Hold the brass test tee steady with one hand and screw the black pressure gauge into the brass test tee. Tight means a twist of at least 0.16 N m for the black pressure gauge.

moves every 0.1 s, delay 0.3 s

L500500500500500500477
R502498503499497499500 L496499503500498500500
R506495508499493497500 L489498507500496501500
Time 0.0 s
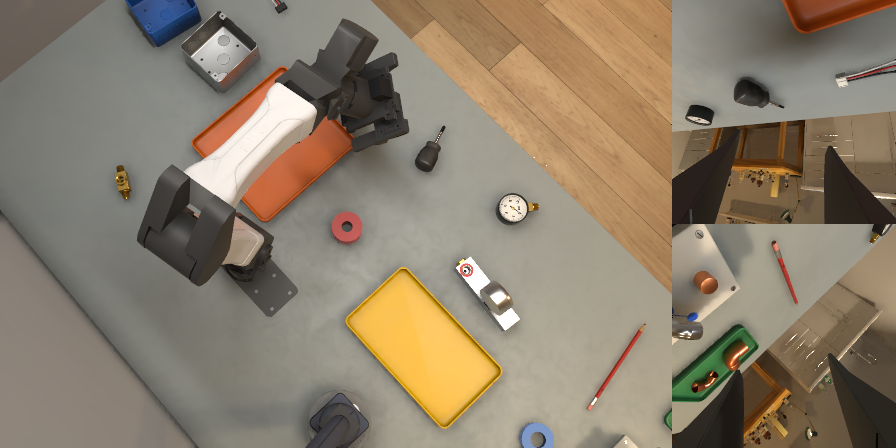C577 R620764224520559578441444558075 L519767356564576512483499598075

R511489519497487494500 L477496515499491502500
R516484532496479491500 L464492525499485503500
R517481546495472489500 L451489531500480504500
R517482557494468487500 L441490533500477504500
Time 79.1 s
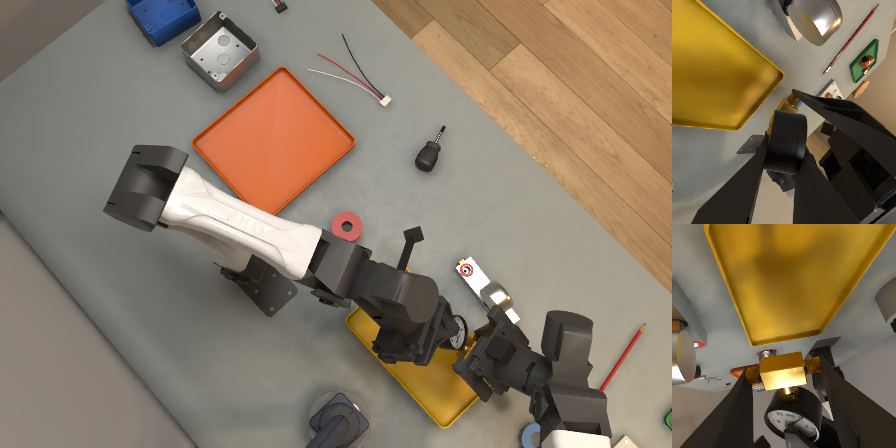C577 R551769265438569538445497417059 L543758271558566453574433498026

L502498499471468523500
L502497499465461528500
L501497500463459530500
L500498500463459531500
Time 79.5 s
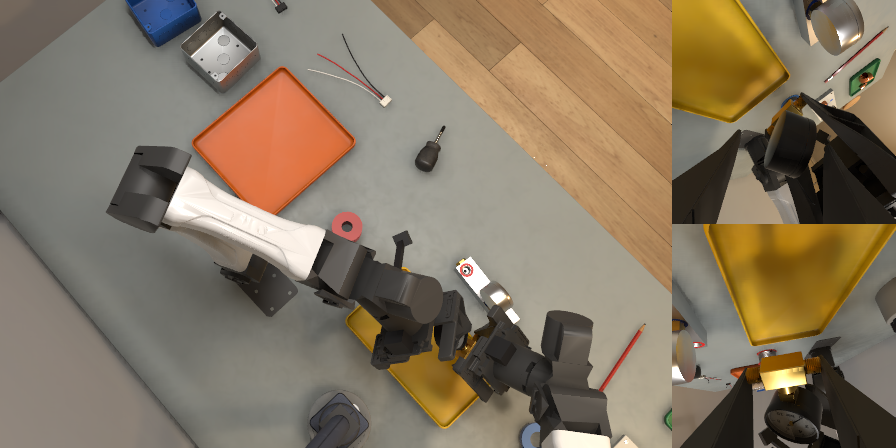C577 R551769265438569538445497417059 L543759271558566453581445523073

L501499500462459532500
L501499500462459531500
L502498500462458531500
L502497499462458531500
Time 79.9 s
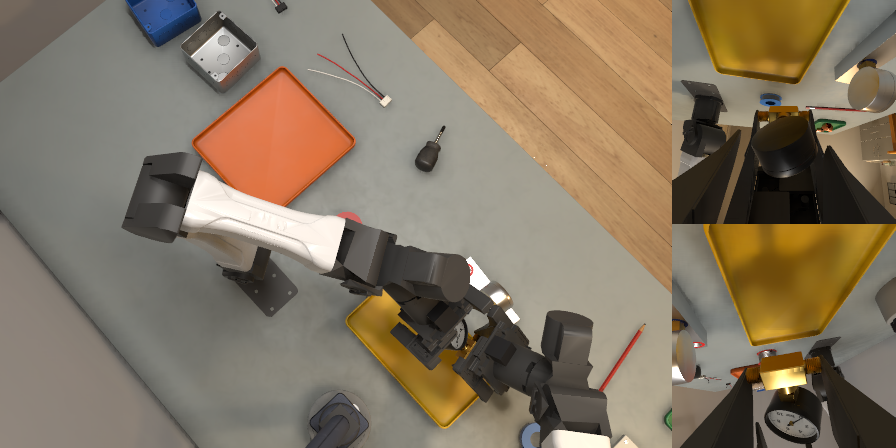C577 R551769265438569538445497417059 L543759271558566452562503579073

L502499499462458531500
L501501500462459531500
L500503500462459531500
L500502500462459531500
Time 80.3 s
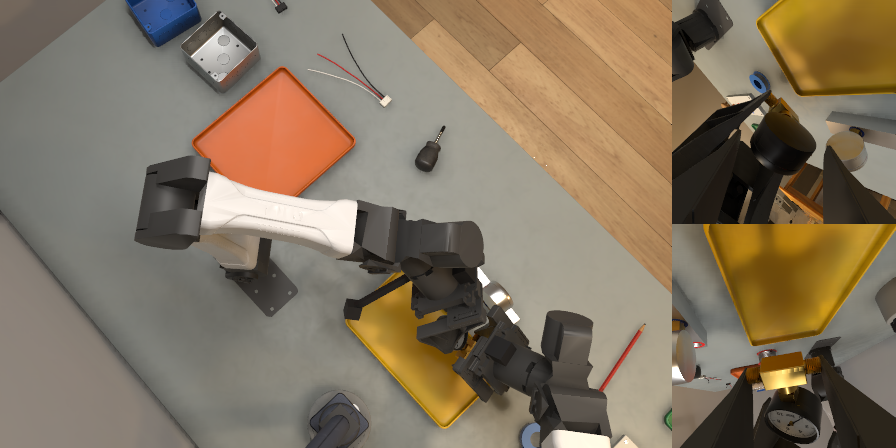C577 R551769265438569538445497417059 L544757270558565451499560580073

L500500500464461529500
L500498501477474518500
L500497500489489507500
hold
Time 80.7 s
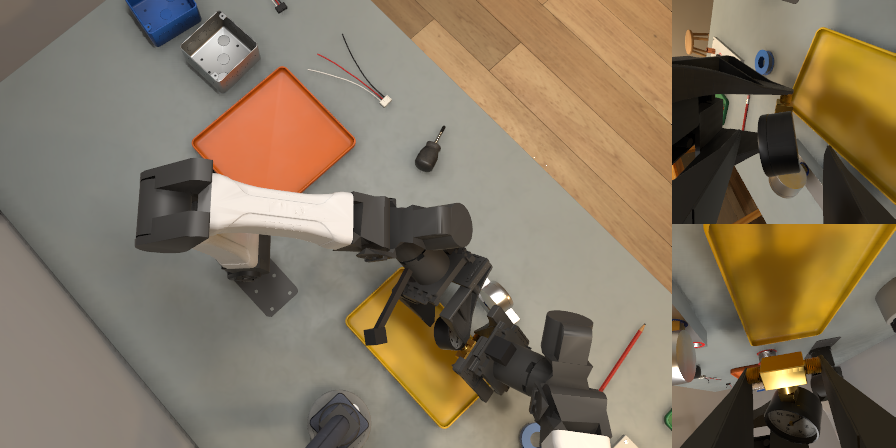C577 R551769265438569538445497417059 L544759270558565451437574525073

hold
L499500501500500499460
L499500501501501498460
L499500501505506495460
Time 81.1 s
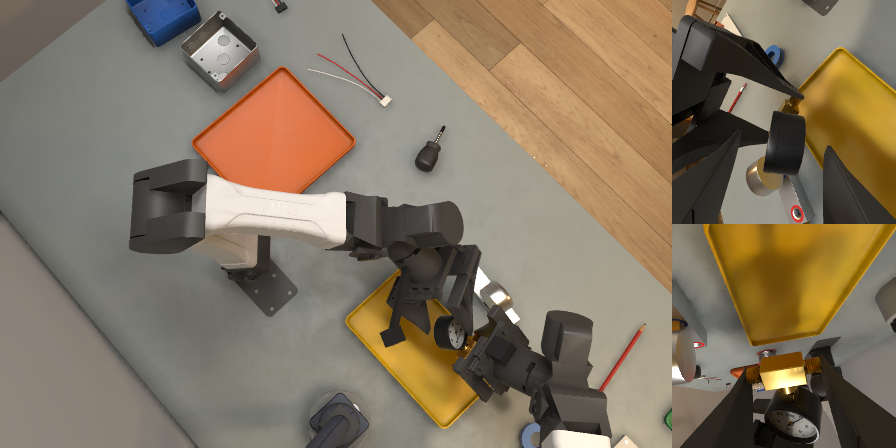C577 R551769265438569538445497417059 L544758270558565451427568503073

L499500500510512491476
L500500500520522483500
L500500500528531477500
L500501501534537472500
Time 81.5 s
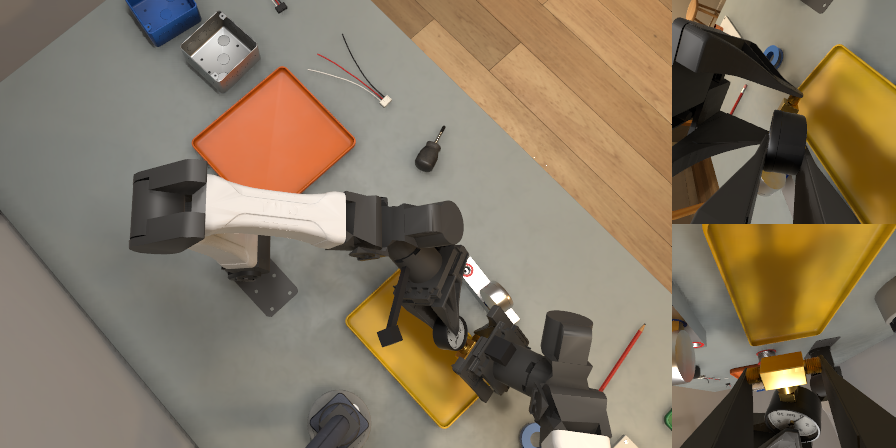C577 R551769265438569538445497417059 L544758271559564451430571510027

L500501501537540471490
L500501502538541470500
L500501502539541469500
L501502501539541469500
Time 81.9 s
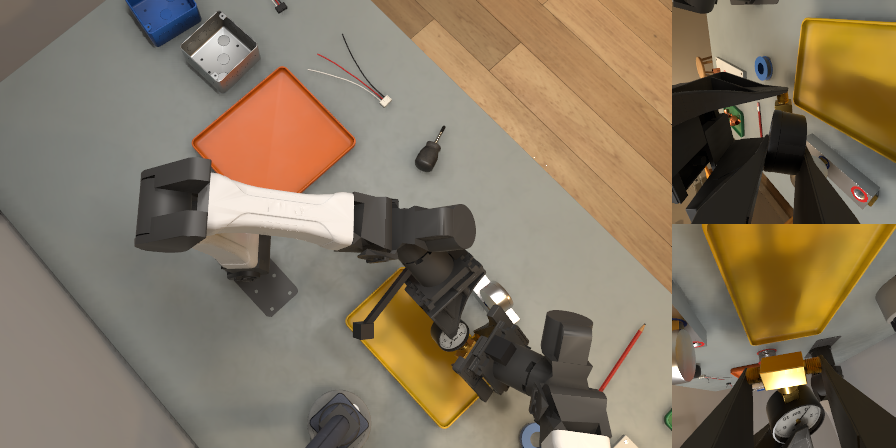C577 R551769265438569539444497417059 L543758270558564450469574560026

L500502501539541469500
L501501502539541469500
L501501502539541469500
L501501502538540469500
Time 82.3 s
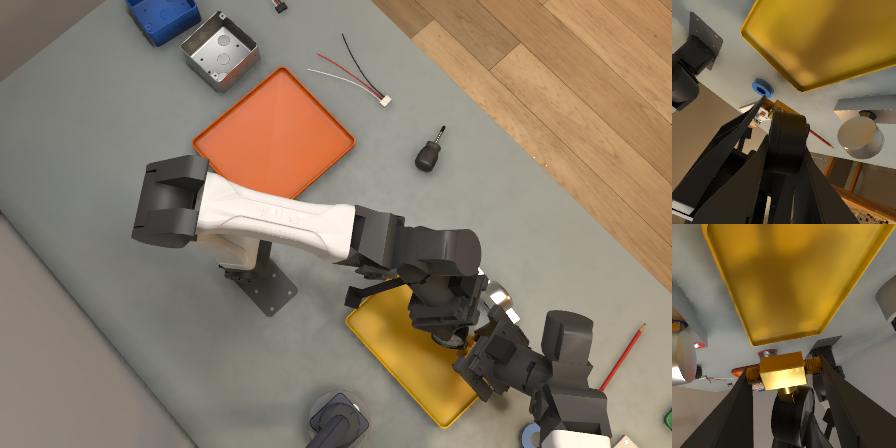C577 R551769265438569538444496417059 L543758270558565451538532587026

L501501502538540468500
L500501501537540468500
L500500501535538471500
L500500500523525481500
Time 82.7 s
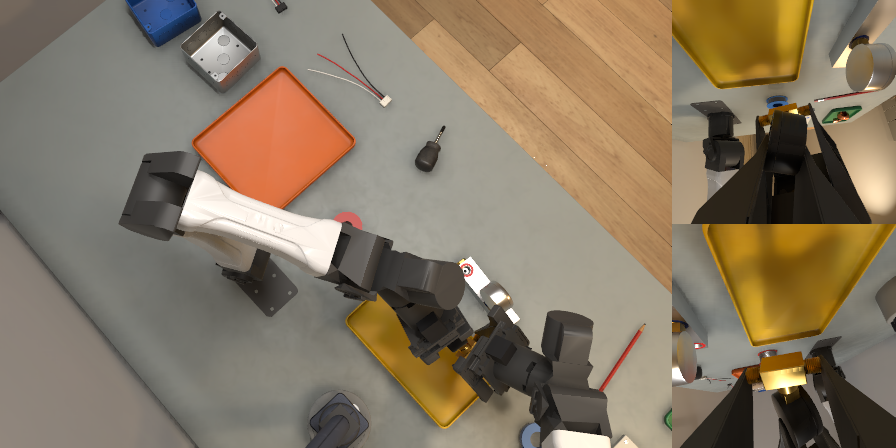C577 R551769265439569538444496417059 L543759270558566452579468552026

L500500500511511491500
hold
hold
L500500500497497501540
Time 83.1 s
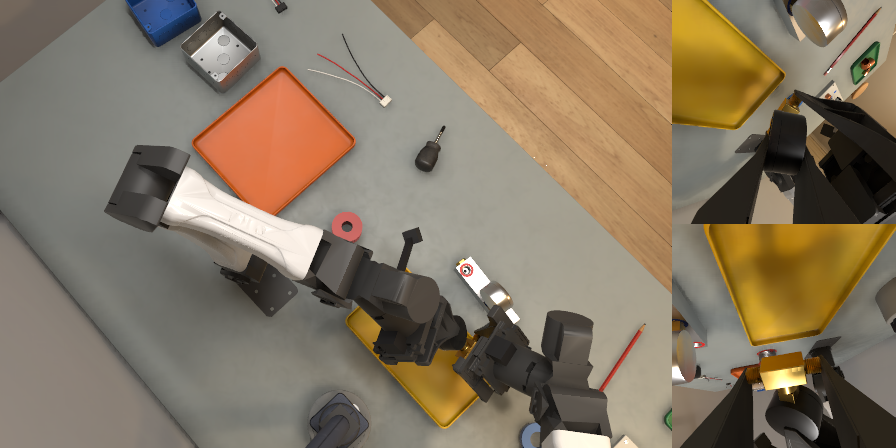C577 R551769265438569538445497417059 L543759270558566453574433499026

L500500500492491506540
L500500500481479515540
L502498499471468523521
L503496500465461528500
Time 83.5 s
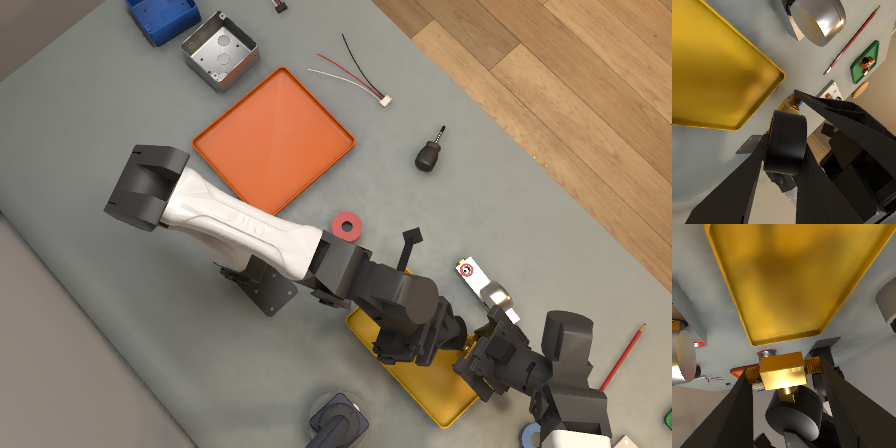C577 R551769265438569538445497417059 L543759271559566453575434502041

L502496500464460529500
L501498500463459531500
L501499499462458532500
L501498500462459531500
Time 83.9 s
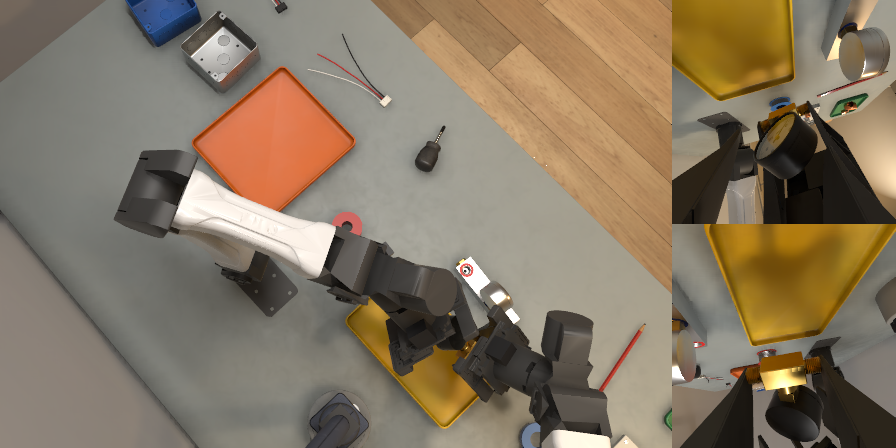C577 R551769265438569538445497417059 L543759271559566453578470555073

L501498500462459531500
L501497500462459530500
L501498499462458531500
L501501500463459531500
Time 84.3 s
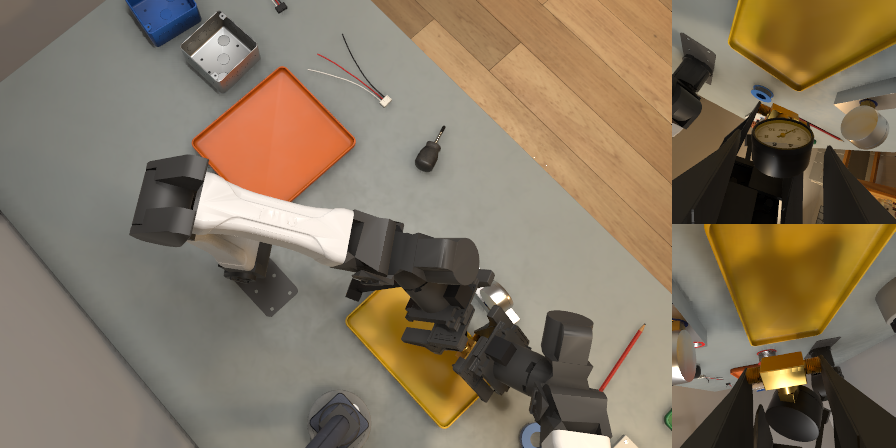C577 R551769265438569538445497417059 L543759271558566452541527587073

L500502500463460531500
L500502501462459531500
L500501501464461529500
L500498501476474518500
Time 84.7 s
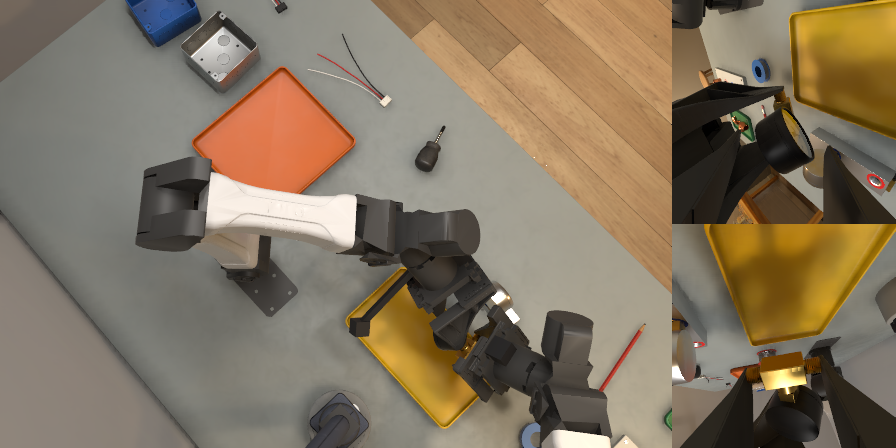C577 R551769265438569538445497417059 L544758270559565452473572564073

L500497500489489507500
hold
hold
L500499500500500498460
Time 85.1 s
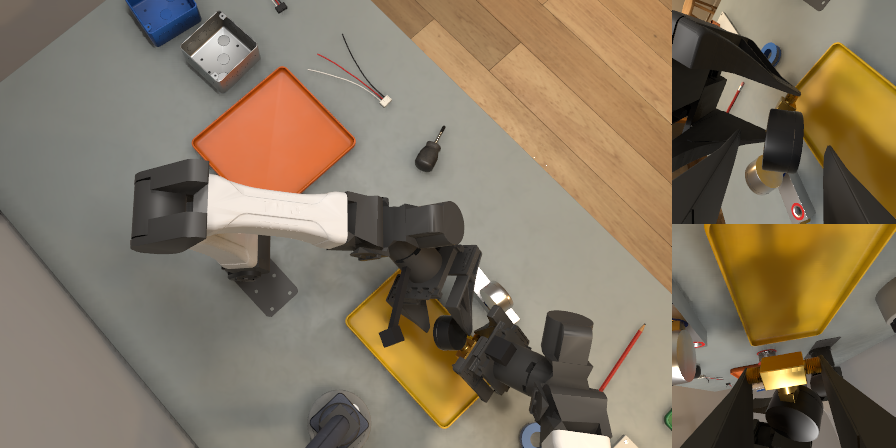C577 R551769265438569538445497417059 L544759271558565451427568504073

L500499500501502497460
L500499500505506495460
L500499500510512491474
L500499500519521484500
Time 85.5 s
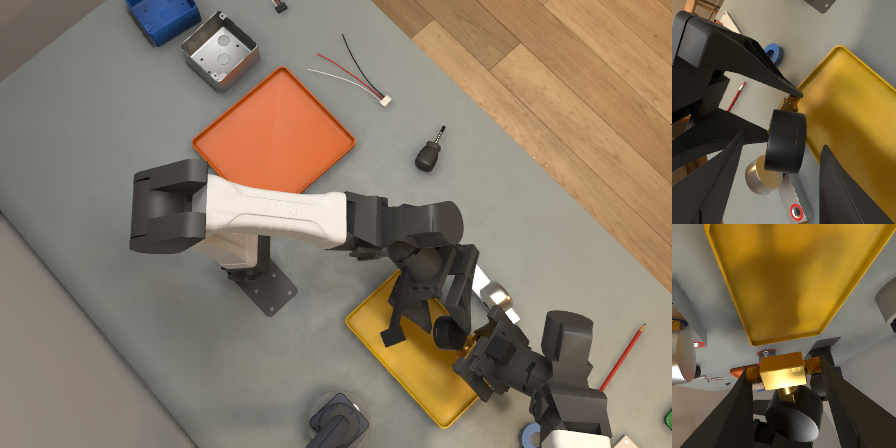C577 R551769265438569538445497417059 L544758271558565451427568504056

L500499500528531477500
L500499500534537472500
L500499500537541470490
L500500500537541470500
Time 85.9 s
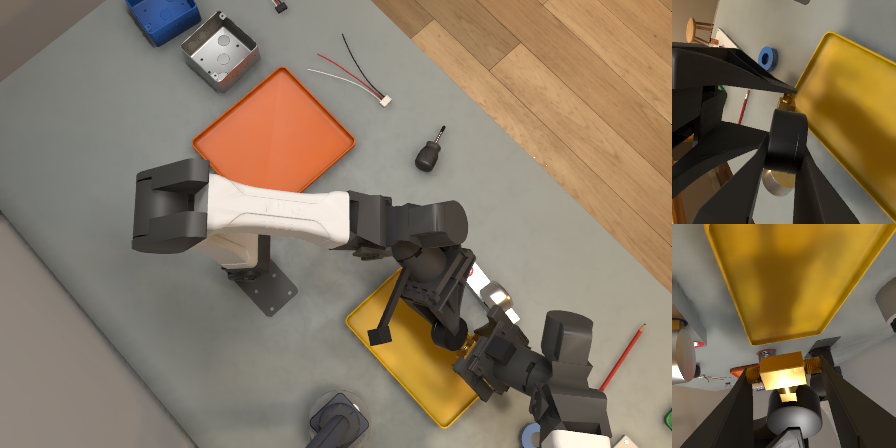C577 R551769265438569538445497417059 L544758270558565451442576531026

L500500500538542470500
L500501500538542469500
L500501500539542469500
L500501501539541469500
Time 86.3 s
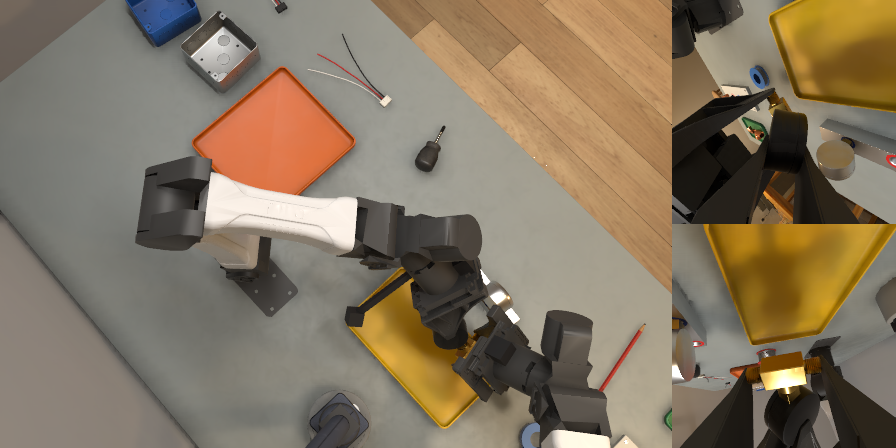C577 R551769265438569538445497417059 L543758270558565451503559581026

L500501501539541469500
L500501501539541469500
L500501501538540469500
L500501501533535473500
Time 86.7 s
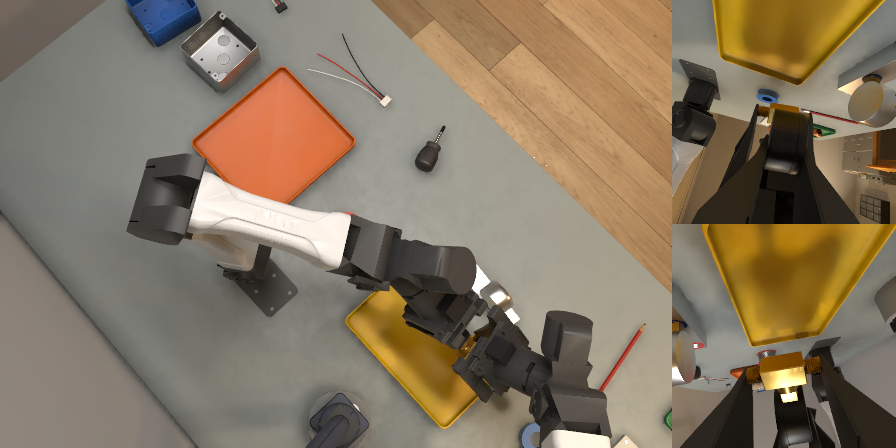C577 R551769265438569538445497417059 L544758270558565451564500577026

L500501501527529478500
L500501501517518486500
hold
hold
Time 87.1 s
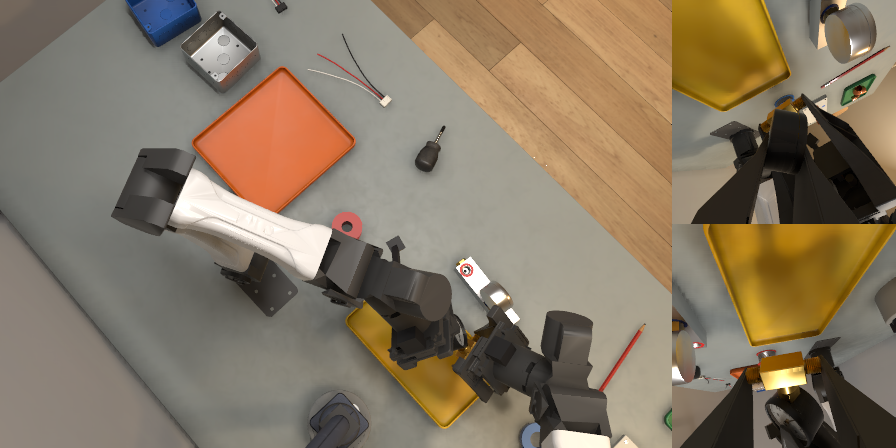C577 R551769265438569538445497417059 L543758270558566452581446524026

hold
L500500500500500500500
hold
hold
hold
L500500500500500500500
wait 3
L500500500499498501540
L500501500494492505540
L500501500482480515534
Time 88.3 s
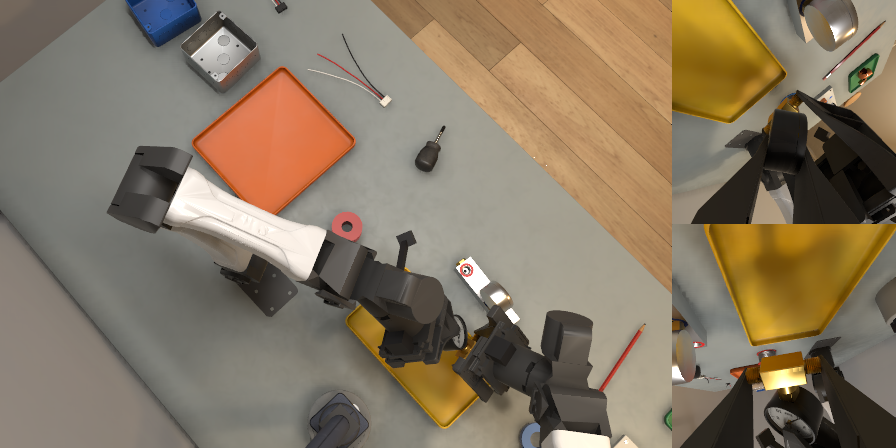C577 R551769265438569538445497417059 L543758270558566452578439512026

L501499499471468523500
L503496500465460528500
L502497500463459530500
L501498500463459531500
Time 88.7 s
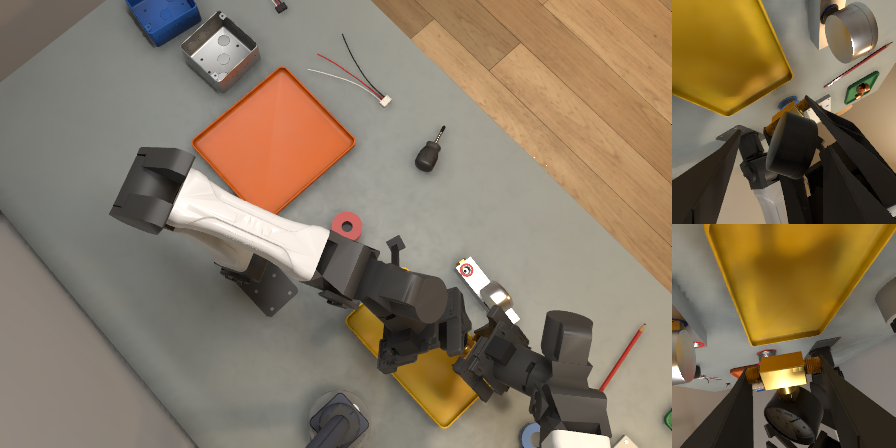C577 R551769265438569538445497417059 L543760270558566453581453534073

L500499500462459531500
L501498500462458531500
L501498500462459531500
L502498500462459531500
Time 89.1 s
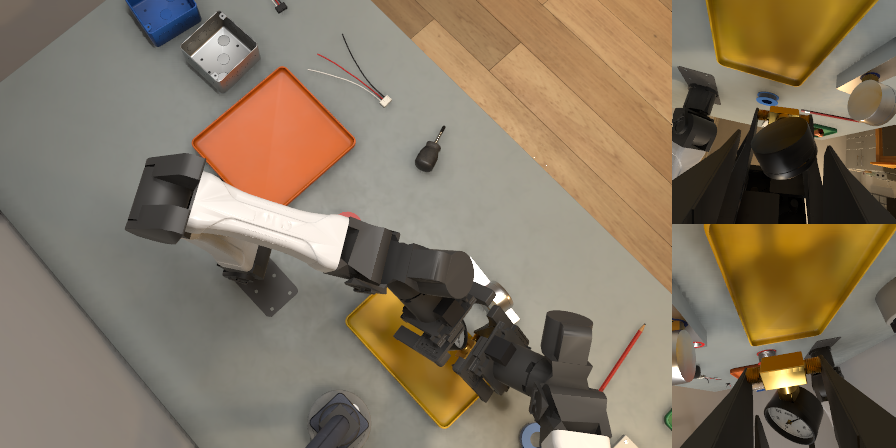C577 R551769265438569538445497417059 L543759270558566453553513584073

L501500500462459530500
L500502500463459531500
L499503500462459532500
L500499500462458531500
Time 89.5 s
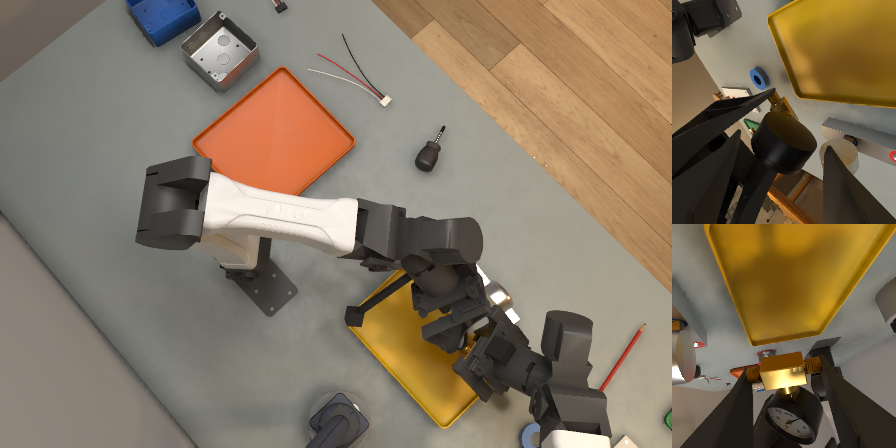C577 R551769265438569538445497417059 L544758270559565452488566574073

L500498501464460528500
L501497501477474517500
L500498501489489506500
hold
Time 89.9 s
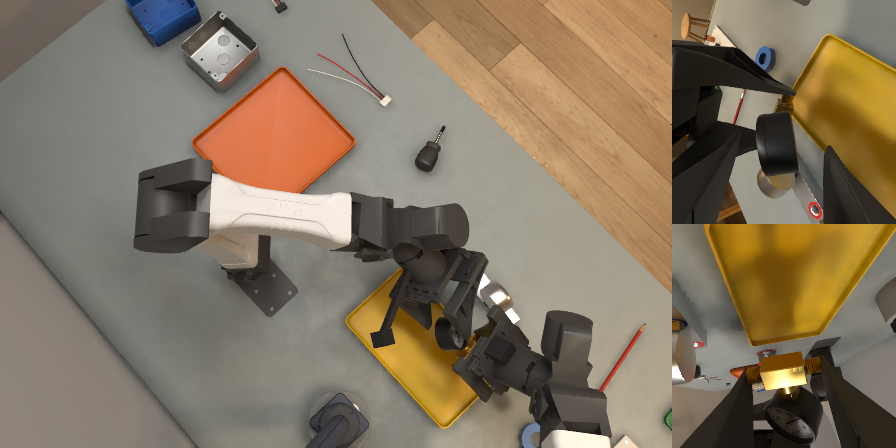C577 R551769265438569538445497417059 L544759270557566452435573521073

L499500500499500500500
hold
hold
L500499500499500500460
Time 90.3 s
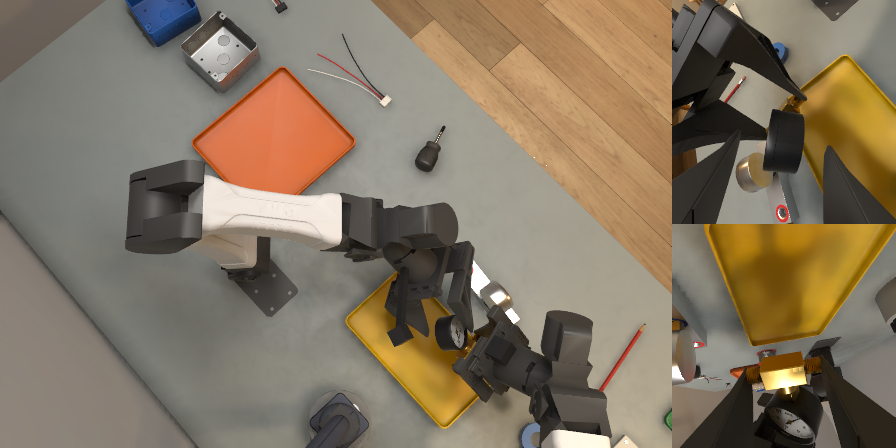C577 R551769265438569538445497417059 L544758271559565451423563491073

L499499500499500500460
L499499500500500500460
L500500500500500500480
hold
hold
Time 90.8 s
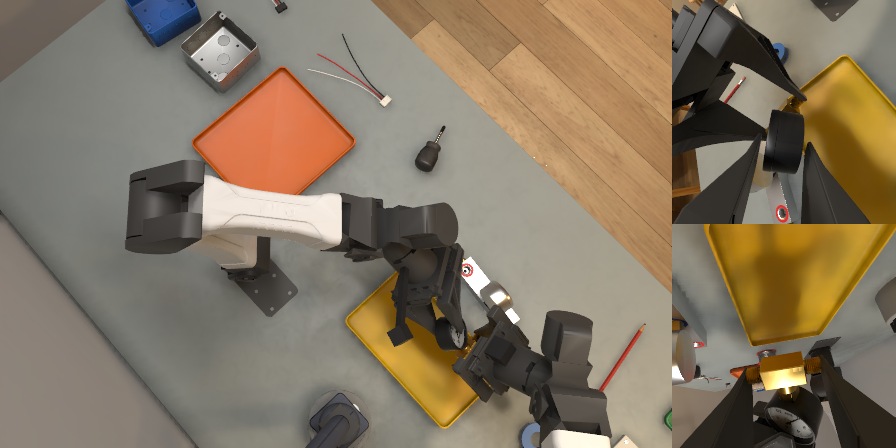C577 R551769265438569538445497417059 L544758271559565451423563491029

hold
L499500500500500500490
L500500500500501499500
L500500501504504497500
L500500500508508494500
L500500500510510493500
L500500501510510493500
L500500501509508494500
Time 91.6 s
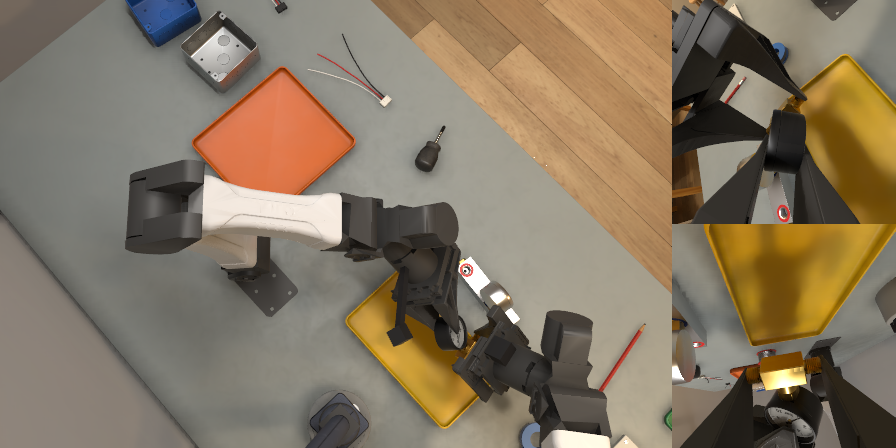C577 R551769265438569538445497417059 L544758270559565451424564494026

L500500500508507495500
L501500500506506496500
L500501500
L500501500
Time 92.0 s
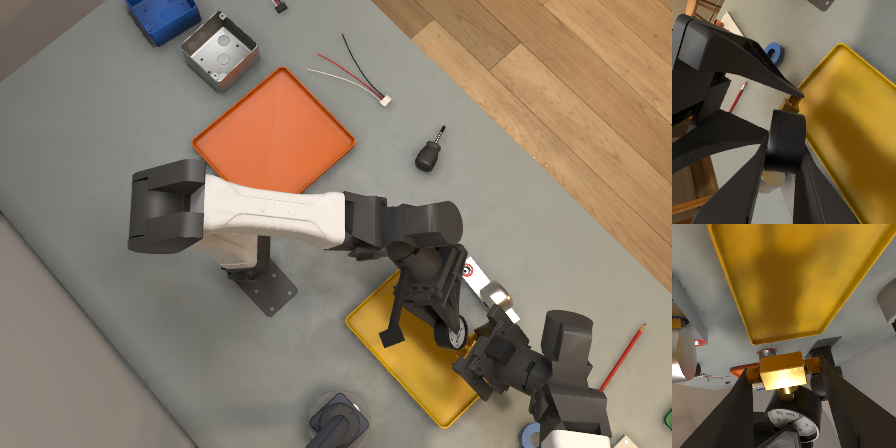C577 R551769266438569539445498416059 L544758271559565452428569506026

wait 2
R495492501502498503516 L500501500503503498500
R496490500 L500500500502502499500
R500485498 L499499499501501499500
R508481495502500502500 L500495501500500498500
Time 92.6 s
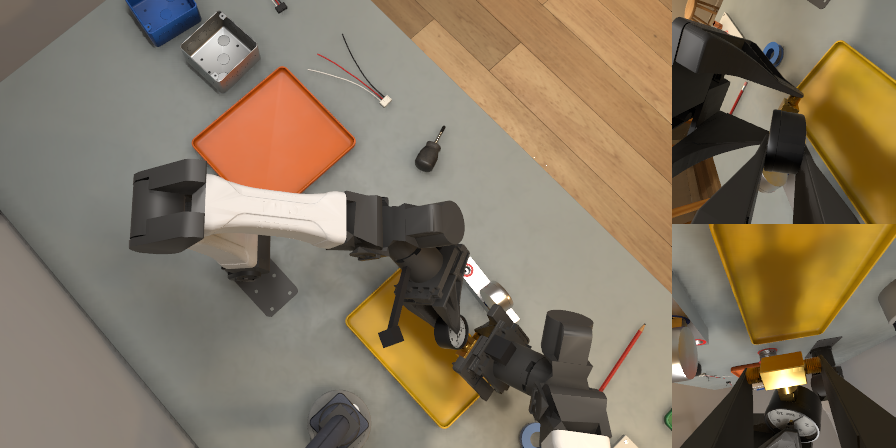C577 R551769266439569539445498417060 L544758271559565452429570508026

R520476490500504499500 L497488508500499498500
R528474484498508497500 L494481516500499497500
R537475477494514494500 L497473529503496496500
R543480471491521491500 L503467541505493494500
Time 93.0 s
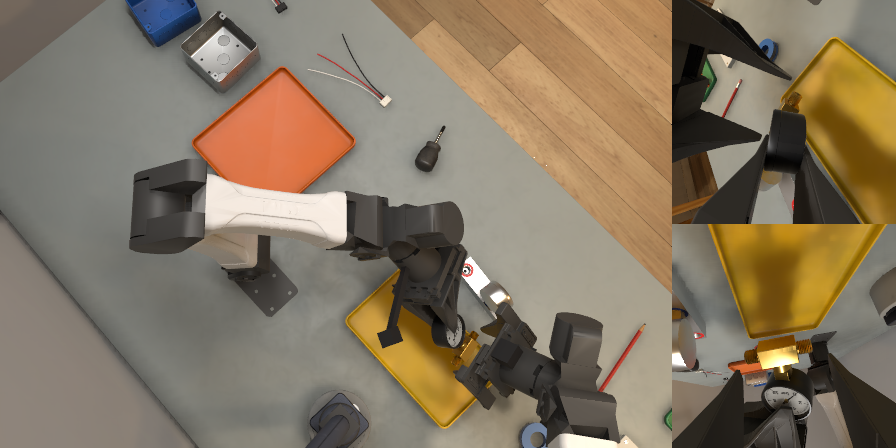C577 R552766265437567539446497416075 L543759271557567453427568509026

R547489467488526488500 L506466555509490493500
R546497465486530487500 L505471566512488494500
R541502465487529489500 L500476573514487497500
R533504469490525491500 L494481574513486499500
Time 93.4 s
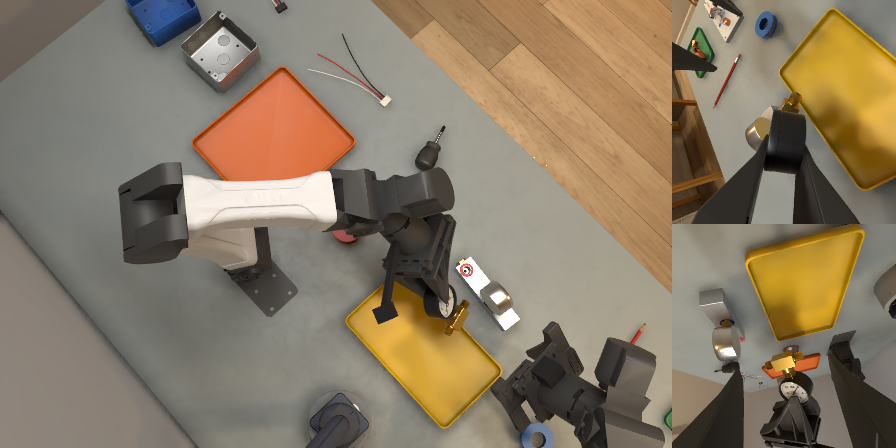C577 R565758256450575543431495428075 L540756282558571460424565507026

R523507475492518493500 L487486573513486501500
R515509481493513496500 L481491574513486503500
R507506488496507498500 L473493571512487504500
L466494569511487505500
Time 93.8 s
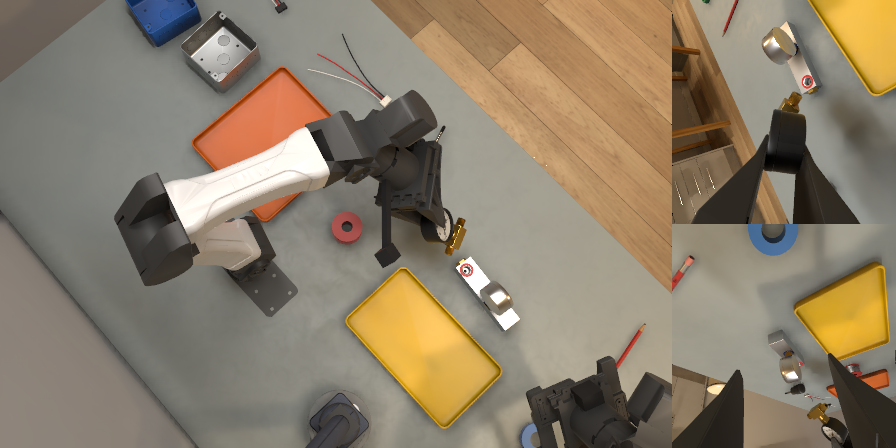C577 R581758244478587544409498458075 L539750309562576484423564505026

L457494566510487507500
L452494562510488508500
L447494554508488508500
L442494548507488509500
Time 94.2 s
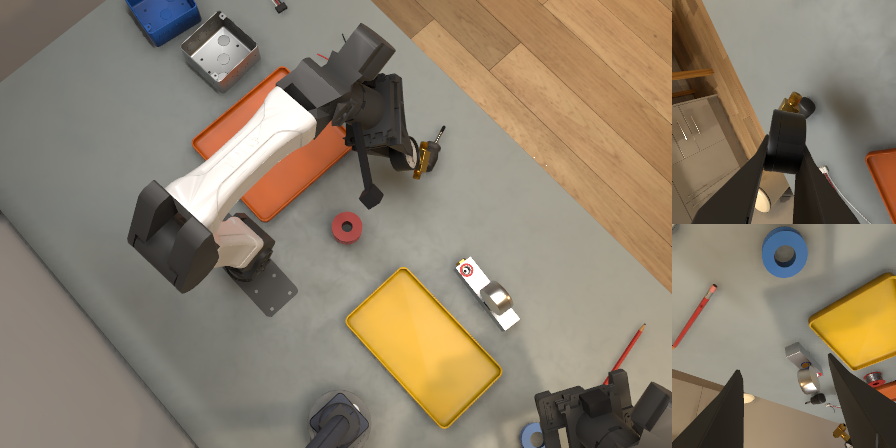C577 R585760240487590541405500468075 L527751337555583508417556499026

L436492541506489510500
L432491534504489511500
L429492526503489511500
L426494519501489511500
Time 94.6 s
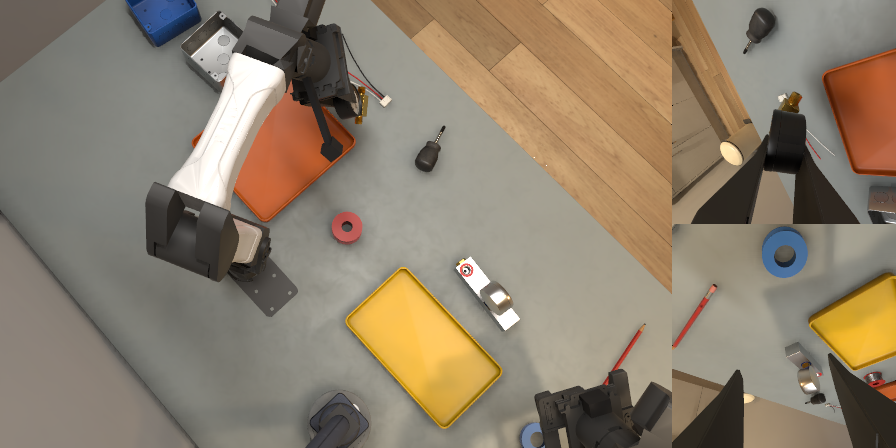C577 R585760240487590541405500468075 L502751360538589526410542487026

L425496511499490511500
L424497504498490511500
L425499494497490510500
L426500485496491510500
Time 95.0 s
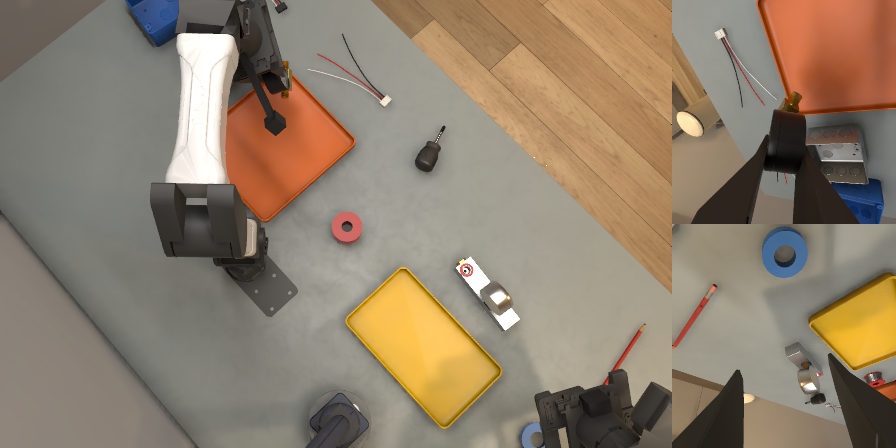C577 R585760240487590541405500468075 L474750368518593531407527474026

L429503477494491509500
L433506471493491508500
L435510462492491506500
L440514456491492505500
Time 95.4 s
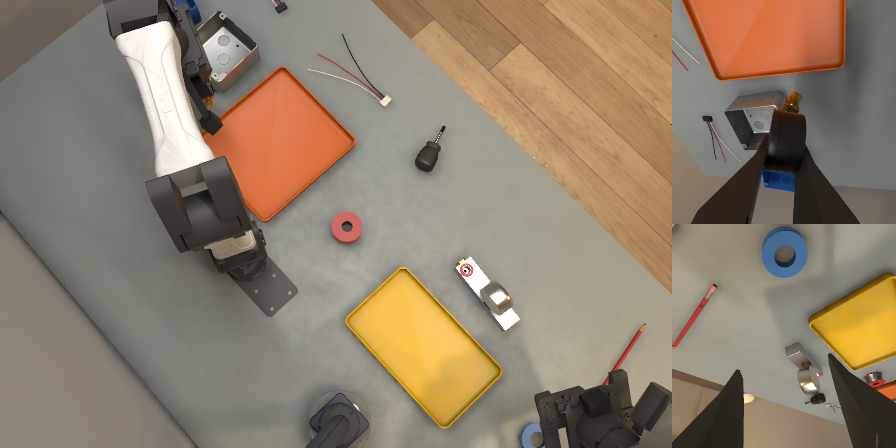C577 R585760240487590541405500468075 L445751364501597526409512460026

L449520453489492502500
L460523457489494499500
L471523466489495496500
L481521475491497495500
